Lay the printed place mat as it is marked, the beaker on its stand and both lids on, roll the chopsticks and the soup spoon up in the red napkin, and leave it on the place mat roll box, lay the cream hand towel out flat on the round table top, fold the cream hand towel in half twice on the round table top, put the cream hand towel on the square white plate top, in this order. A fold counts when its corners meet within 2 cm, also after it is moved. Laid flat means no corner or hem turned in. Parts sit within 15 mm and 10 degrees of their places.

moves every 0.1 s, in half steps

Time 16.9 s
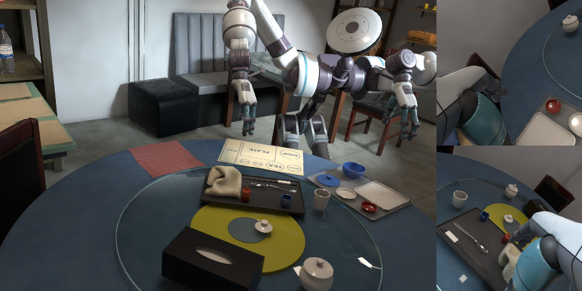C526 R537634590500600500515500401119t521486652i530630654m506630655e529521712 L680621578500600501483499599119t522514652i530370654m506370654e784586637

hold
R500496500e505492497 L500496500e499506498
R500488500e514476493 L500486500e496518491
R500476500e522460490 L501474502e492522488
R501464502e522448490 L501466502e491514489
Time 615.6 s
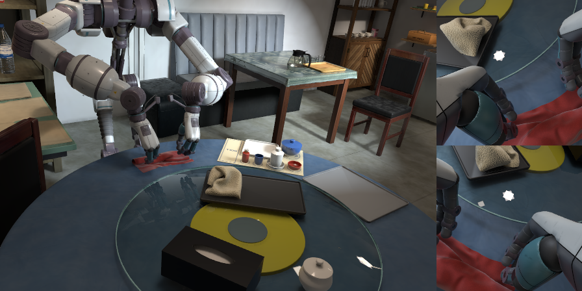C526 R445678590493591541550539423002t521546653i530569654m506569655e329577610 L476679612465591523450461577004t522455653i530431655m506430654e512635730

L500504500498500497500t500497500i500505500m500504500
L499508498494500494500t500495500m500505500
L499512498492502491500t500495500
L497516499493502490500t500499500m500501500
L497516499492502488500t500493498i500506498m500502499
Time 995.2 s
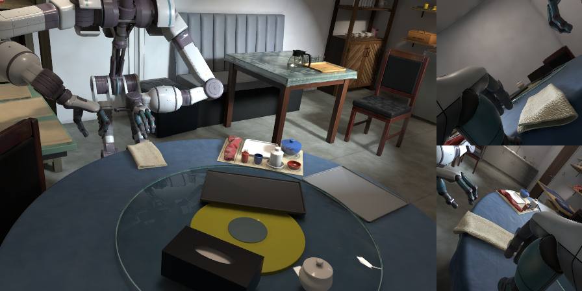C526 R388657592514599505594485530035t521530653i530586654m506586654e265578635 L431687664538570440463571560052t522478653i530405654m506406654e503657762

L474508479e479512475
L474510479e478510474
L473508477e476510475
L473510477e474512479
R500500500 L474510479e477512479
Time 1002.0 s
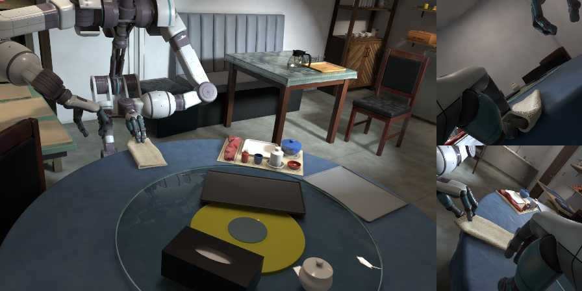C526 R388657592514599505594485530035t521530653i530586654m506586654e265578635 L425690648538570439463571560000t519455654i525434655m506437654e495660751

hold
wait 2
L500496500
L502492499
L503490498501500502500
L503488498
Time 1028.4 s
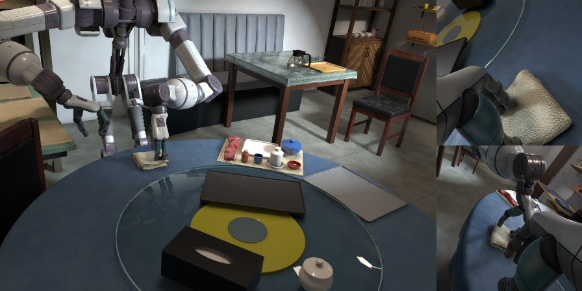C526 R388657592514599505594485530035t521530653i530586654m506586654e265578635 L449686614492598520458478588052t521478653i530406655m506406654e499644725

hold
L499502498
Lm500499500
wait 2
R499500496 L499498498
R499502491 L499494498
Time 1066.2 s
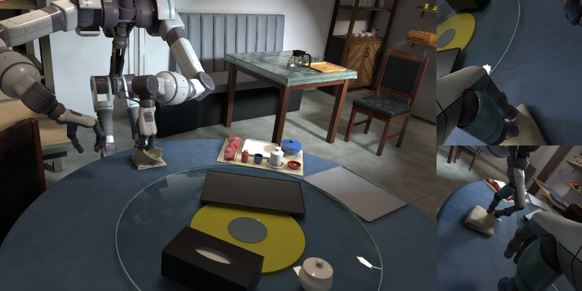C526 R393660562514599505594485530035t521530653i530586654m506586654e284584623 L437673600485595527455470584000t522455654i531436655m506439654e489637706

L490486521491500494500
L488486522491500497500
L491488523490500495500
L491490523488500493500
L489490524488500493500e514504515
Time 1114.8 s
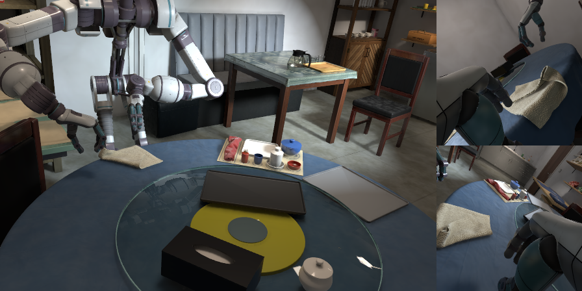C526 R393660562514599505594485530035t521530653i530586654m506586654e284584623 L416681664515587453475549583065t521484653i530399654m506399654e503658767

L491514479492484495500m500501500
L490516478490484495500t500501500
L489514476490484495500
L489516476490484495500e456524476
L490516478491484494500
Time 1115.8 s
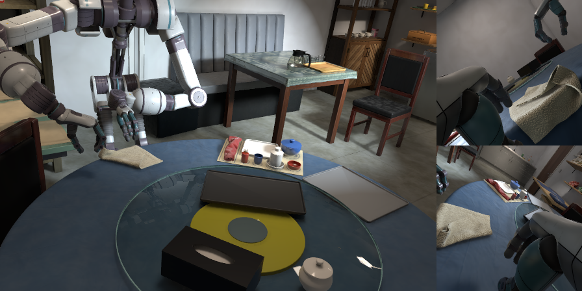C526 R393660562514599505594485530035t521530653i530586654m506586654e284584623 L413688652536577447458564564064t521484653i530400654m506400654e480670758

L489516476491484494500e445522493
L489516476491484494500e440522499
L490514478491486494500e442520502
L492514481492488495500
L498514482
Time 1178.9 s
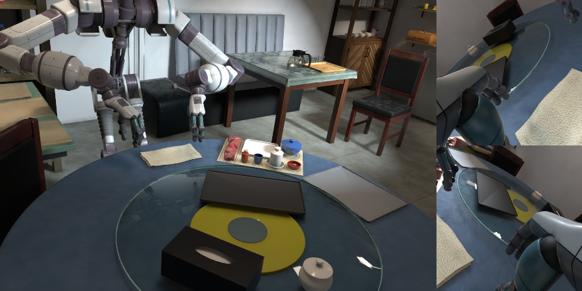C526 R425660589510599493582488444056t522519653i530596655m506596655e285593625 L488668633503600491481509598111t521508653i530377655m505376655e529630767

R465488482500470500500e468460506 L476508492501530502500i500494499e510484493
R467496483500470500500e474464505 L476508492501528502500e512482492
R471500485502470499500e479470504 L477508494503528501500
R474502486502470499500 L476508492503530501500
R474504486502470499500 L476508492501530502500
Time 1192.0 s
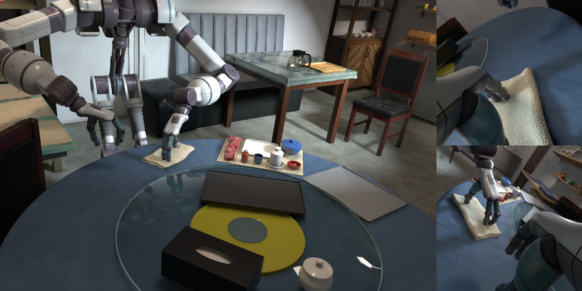C526 R405660580515599502598485515056t522519653i530596655m506596655e278587627 L464690628500600498521502598114t523509651i529379656m505370654e522636755

Lm500499500
Lt503498501
L498506504500492500500i500502501
L496506505500486500500i500503501
L495506508501480502500
L495506508501478502500m500501500
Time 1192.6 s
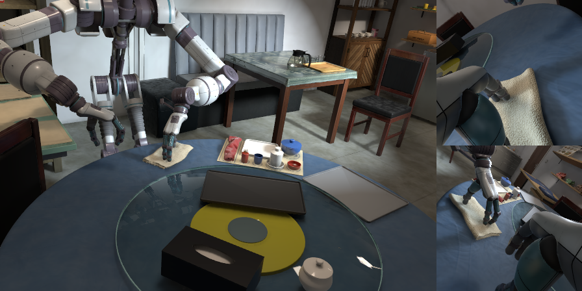C526 R405660580515599502598485515056t522519653i530596655m506596655e278587628 L463690629500600498512502599113t523508652i530380656m506369654e521638756

L494506509500478500500i500502500
L494506509500478500500
L497506509500478500500i500501500
L497508509502478499500
L495506510502478499500i500502500
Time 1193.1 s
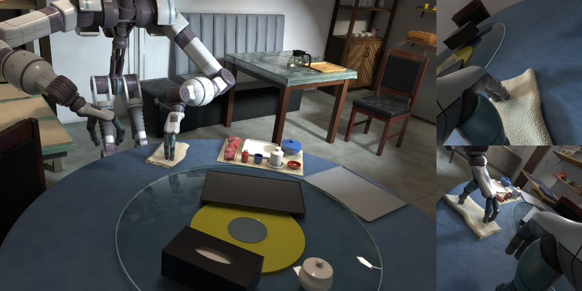C526 R405660580515599502598485515056t522519653i530596655m506596655e278587627 L462690631500600498494502600112t523507652i530380656m506369654e517643758

L494506509500476500500e484518501
L494506509500476500500i499503501
L494506509500478500500i499505501m499501500
L495508510500478500500i499504501
L495508510502478499500i500502500
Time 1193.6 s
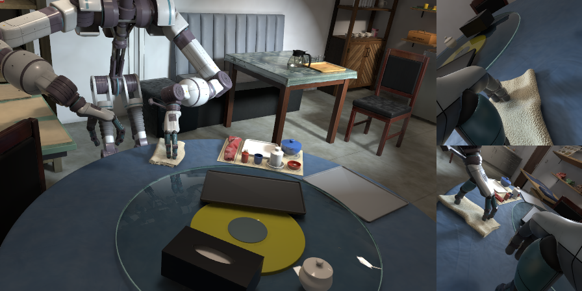C526 R405660580515599502598485515056t522519653i530596655m506596655e278587627 L461690633500600498475502597111t523507652i529382656m506370654e513647758

L493508512502478499500i500502501m499501501
L492506510500478500500
L495506510500478500500i500502501
L495508510502478499500i500502500
L495508510502478499500i500501500
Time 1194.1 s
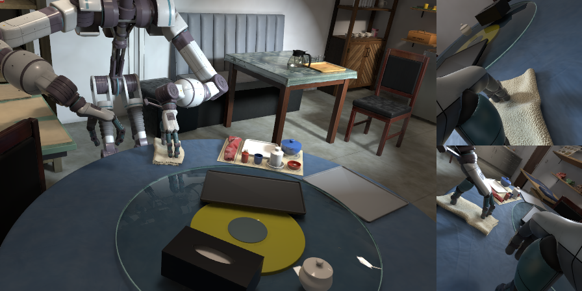C526 R405660580515599502598485515056t522519653i530596655m506596655e278587627 L460690635501600498459502591111t524507652i530381656m505370655e508652758

L494508509502478499500i500500499
L493508512501478502500i500499500e480516494
L493508512501478502500e480516494
L493508512502476499500e477516494
L493508512502476499500m500501500e474518493
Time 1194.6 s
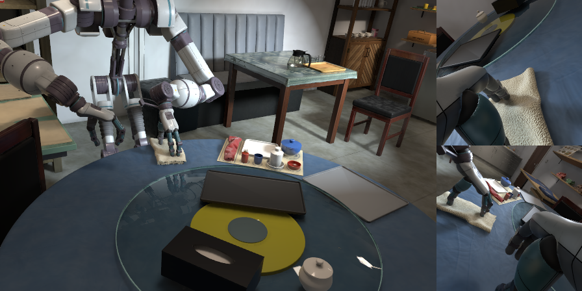C526 R405660580515599502598485515056t522519653i530596655m506596655e278587627 L459690637501600498442502582113t524507652i530379656m505370655e503655757

L492508510502478499500
L492508510501478502500i499501500
L493508512501478502500i499501500m500501500
L493508512502480499500i499500500
L494508509502484499500m500502500
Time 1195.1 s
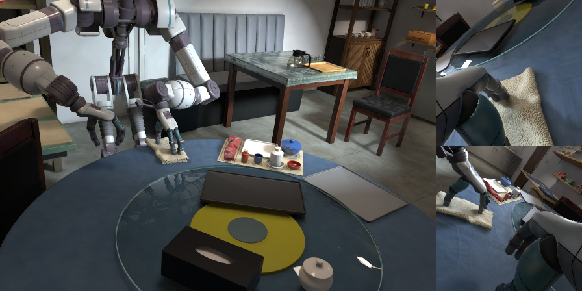C526 R405660580515599502598485515056t522519653i530596655m506596655e278587627 L457690639501600499430502571113t524507652i529377655m506369654e498659755

L494508506502488499500
L498508504502492499500i500501500
hold
Li500500499
Lm499502500
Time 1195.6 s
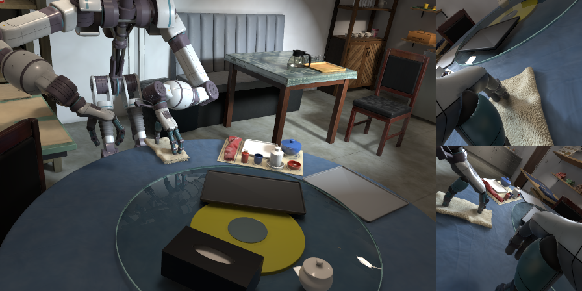C526 R405660580515599502598485515056t522519653i530596655m506596655e278587627 L457690640502600499427502568113t524507652i530377655m506369654e496660755

Li499501500
Li499504502
Li499505502
Li500504501
Lm500501501
Li500501500
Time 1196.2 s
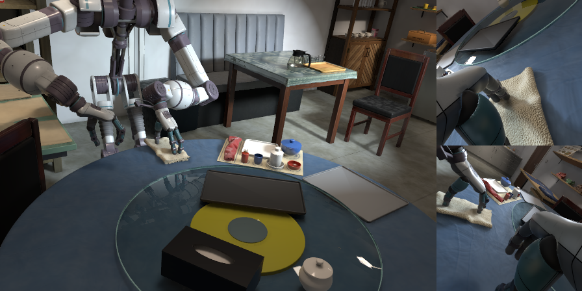C526 R405660580515599502598485515056t522519653i530596655m506596655e278587627 L457690640502600499427502568112t524507652i529378656m506370655e496660754

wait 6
Li500502500
hold
hold
Li500503501
Li500504501
hold
Lm499500500
hold
Li500503501
hold
Li500504501
hold
Li500503500
Lm500499500
hold
Li500503501
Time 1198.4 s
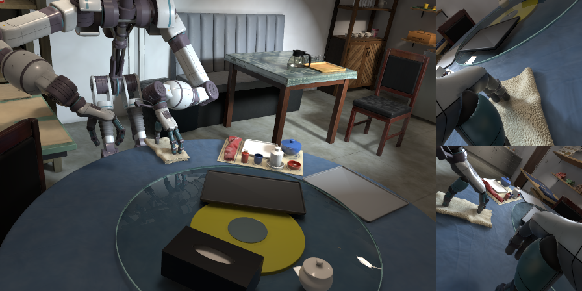C526 R405660580515599502598485515056t522519653i530596655m506596655e278587627 L457690640502600499427502568111t524507652i530380656m506370655e496660754

Li500504501
hold
Li500503501
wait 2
Li500502500
hold
Li500501500
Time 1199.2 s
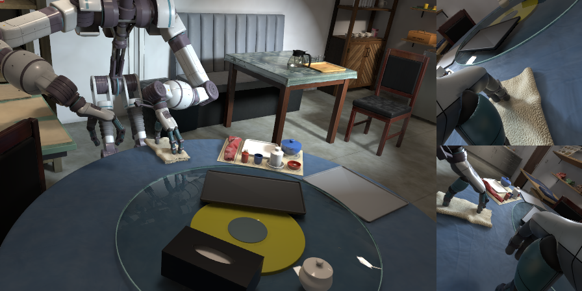C526 R405660580515599502598485515056t522519653i530596655m506596655e278587627 L457690640502600499427502568111t524507652i530381656m506370655e496660754

Li500501500
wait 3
Li500502501
Li500503501
Li500502500
hold
Li500501500
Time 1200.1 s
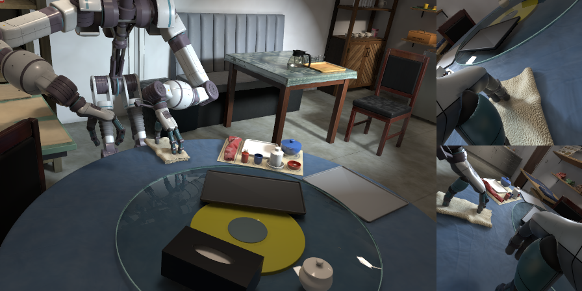C526 R405660580515599502598485515056t522519653i530596655m506596655e278587627 L457690640502600499427502568111t524507652i530380656m506370654e496660754

Li500503501
hold
Li500502501
L498506501
L498504501i500502500
L498500501i500501500m501500500
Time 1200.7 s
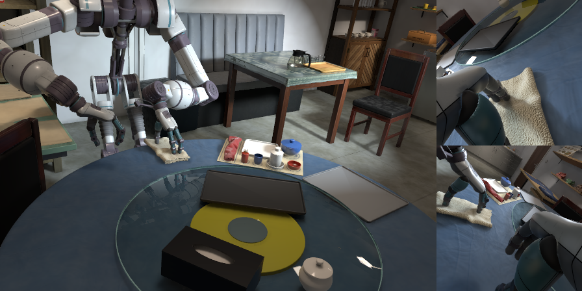C526 R405660580515599502598485515056t522519653i530596655m506596655e278587627 L457690640502600499427502568111t524507652i530381656m506369655e496660754

L497494499i500500499
L497488499
L499482498
L500480500t498503501i500493499m499500500e507494493
L500482500t497505500i500490498e507492493
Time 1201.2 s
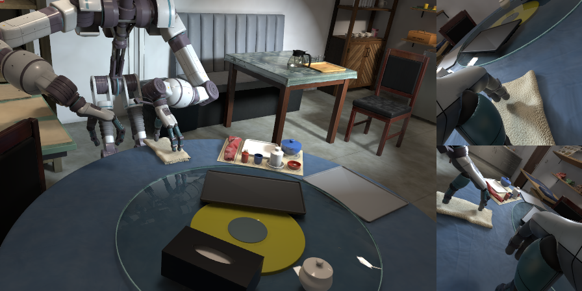C526 R405660580515599502598485515056t522519653i530596655m506596655e278587627 L457686640502600499427502568117t524510653i530376655m506369654e496660753

L501484502t497505499e507494496
L499482503t498503499i500496499
L501482509497502499500t499493501i500506501m500504500
L501482516496506498500t499489501i500511501m500507500
L503484527492510495500t499486501i500513501m500510500
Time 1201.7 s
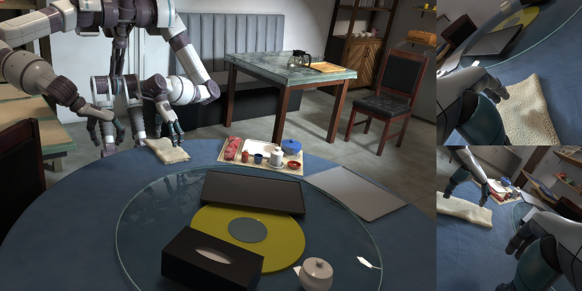C526 R405660580515599502598485515056t522519653i530596655m506596655e278587627 L457681642503600497428504570106t522504653i530380655m506375654e498659754

L503484534491514494500t500488500i500511500m500511500
L505486540490516492500t500489500i500510500m500511500
L505486540490516492500t500490500i500510500m500511500
L505486540488516493500t500489500i500510500m500510500
L504486538488516493500t500489500i500511500m500510500e538478554
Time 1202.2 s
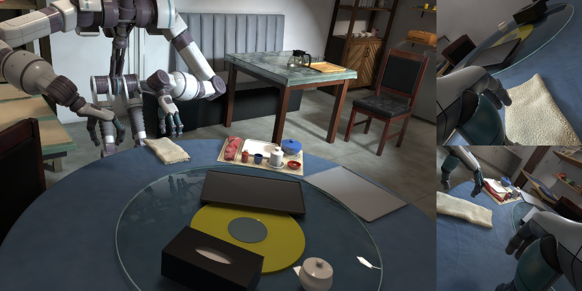C526 R405660580515599502598485515056t522519653i530596655m506596655e278587628 L458677651508599487439516578071t521486653i530397655m506392654e506656766

L505488540490516492500t500490500i500511500m500511500e538474554
L505486540490516492500t500491500i500511500m500511500e536474555
L505486540488516493500t500493500i500505500m500511500e533474557
L505486540488516493500t500499500i500504500m500505500e532472560
L505488540490516492500t500498500m500505500e531468559
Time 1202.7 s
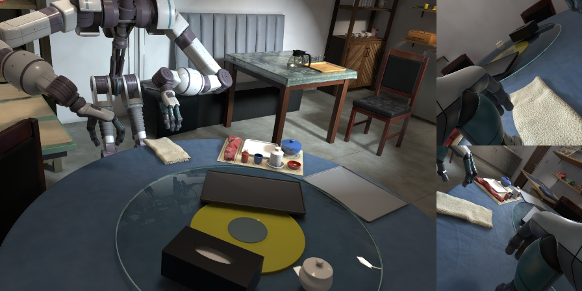C526 R405660580515599502598485515056t522519653i530596655m506596655e278587627 L460674661513596476452527584048t521477653i529409655m506407654e515649781

L506488539489516490500t500499500i500503500m500501500
L505494537488516493500t500493499i500505499m500503499
L502502537487514494500t500499500i500499500m500501500
L501508535485514495500
L499516534485514495500
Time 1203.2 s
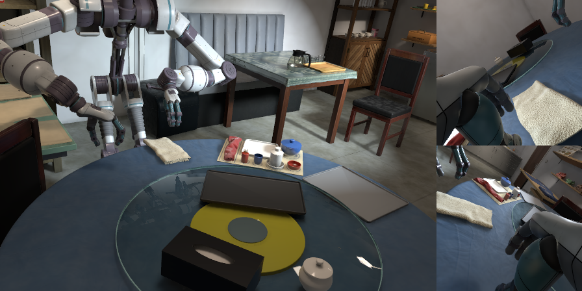C526 R405660580515599502598485515056t522519653i530596655m506596655e278587627 L460673669515592465464538585043t521474653i529410655m506409654e520641797

L499516532484514498500
L499518532484514498500
L499518532483514497500
L497520533483514497500
L497520533483514497500e510466548
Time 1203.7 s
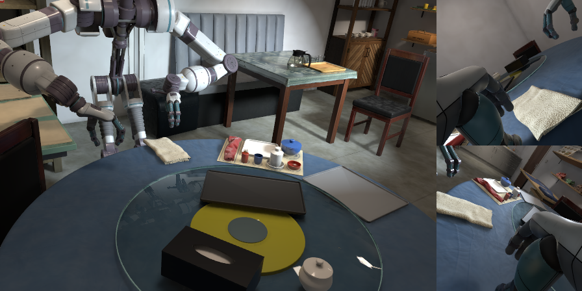C526 R405660580515599502598485515056t522519653i530596655m506596655e278587628 L460677677512585449477552582045t521474653i529409655m506409654e523633812

L499520532484514498500e511464546
L501520531486514497500
L499520532485514495500
L499520532483514497500
L499520532483514497500
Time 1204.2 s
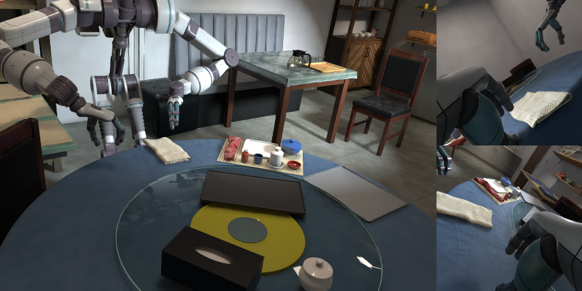C526 R405660580515599502598485515056t522519653i530596655m506596655e278587627 L459682685508577437489564576045t521474653i529409655m506409654e524626823

L501518531484514498500
L500518529486514497500
L499516524489512498500
L499512517492508498500
L498508511494506499500
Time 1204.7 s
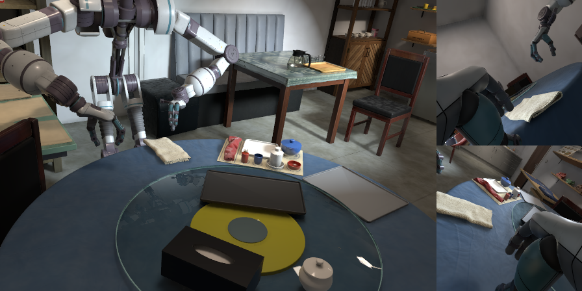C526 R405660580515599502598485515056t522519653i530596655m506596655e278587627 L459685690503570429497571570045t521474653i529409655m506409654e524621829

hold
hold
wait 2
L499500496t500501500
L499504491500504500500
L500508486500508500500
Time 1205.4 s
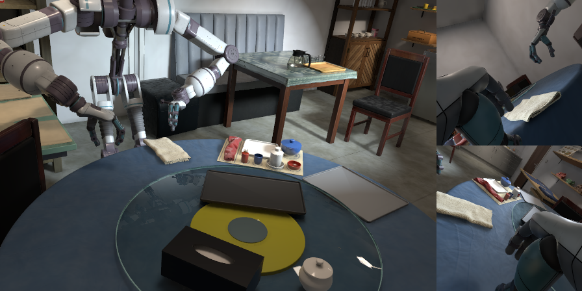C526 R405660580515599502598485515056t522519653i530596655m506596655e278587627 L458685690502570428499572570045t521475653i529409655m506409654e523621829

L501510480500510500500
L501512476500512500500
L498514475500514500500
L498512475500514500500
L499514477500514500500
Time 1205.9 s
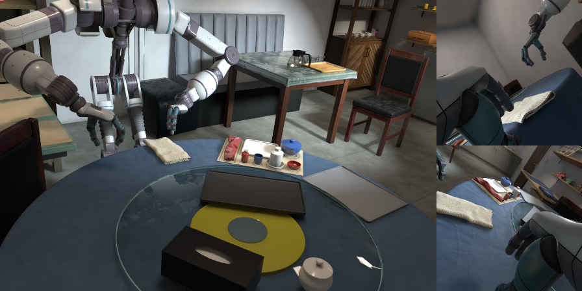C526 R405660580515599502598485515056t522519653i530596655m506596655e278587627 L458688684494570428506572569046t521475653i529409655m506409654e524623826

L500512474500514500500
L500514474500514500500
L498512475501512502500
L499512477501510502500
L499508479500508500500
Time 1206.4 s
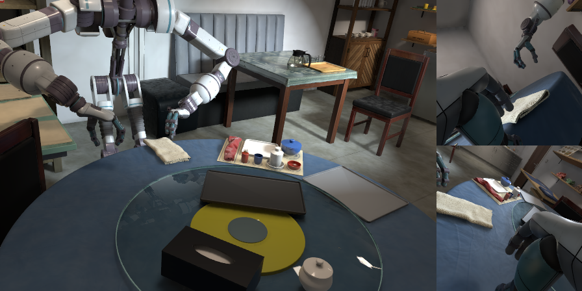C526 R405660580515599502598485515056t522519653i530596655m506596655e278587627 L458691678487570429513572568046t521475653i529409655m506409654e525626821

L498504482
L496502483500502500500
L496500483
L496500483
L496500483
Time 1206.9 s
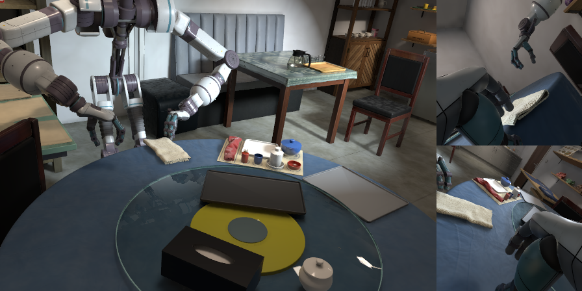C526 R405660580515599502598485515056t522519653i530596655m506596655e278587627 L457692674484570430515572568046t521475653i529409655m506409654e524629818

L496500483
L498500482
L496500483
L496500483
L497500485
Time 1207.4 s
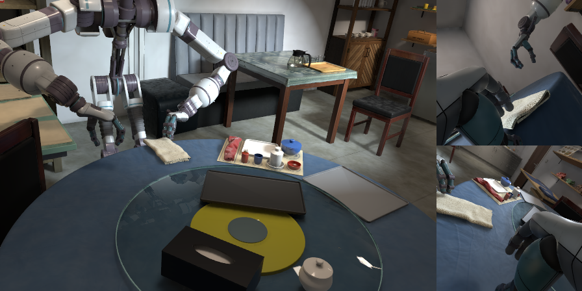C526 R405660580515599502598485515056t522519653i530596655m506596655e278587627 L456692669484570430515572568046t521475653i529409655m506409654e523632815

L497500485e502506484
L497500485
L497498485
L497496488
L498494494
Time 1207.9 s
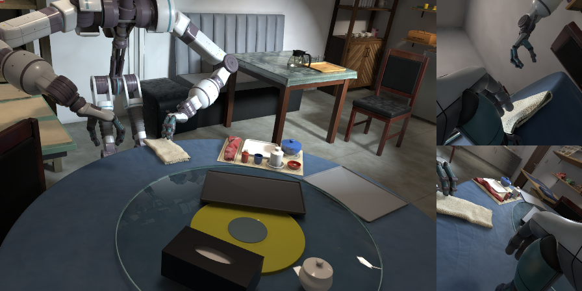C526 R405660580515599502598485515056t522519653i530596655m506596655e278587627 L455692665484570430515572568046t521475653i529409655m506409654e523633812

L499492498
L500492500
L499490498
L499492498
L500494500
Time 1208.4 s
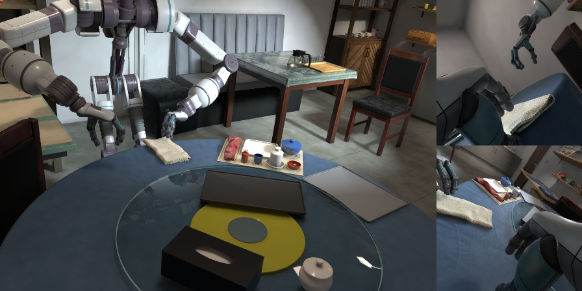C526 R405660580515599502598485515056t522519653i530596655m506596655e278587627 L455690665485570430515572568046t521475653i529409655m506409654e523633812

L500496500
hold
hold
hold
L501498502t500498500i500502500
L499496503t500494499i500504499m500502499
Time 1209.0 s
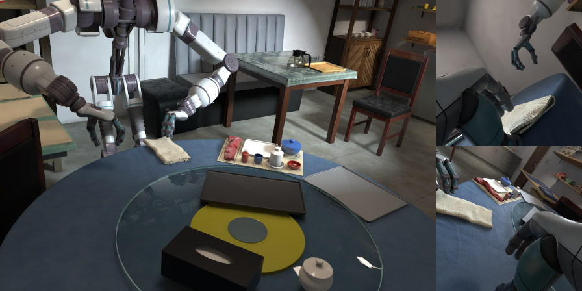C526 R405660580515599502598485515056t522519653i530596655m506596655e278587627 L455689665485570430515572568044t521474653i529410655m506409654e523633812

L499496503t500497500i500503500m500503500
L499496503t500496500i500503500m500502500
L499496503t500501500i501500500m500500501
L499496503t500499500i500501500m500502500
Lt500495499i500504499
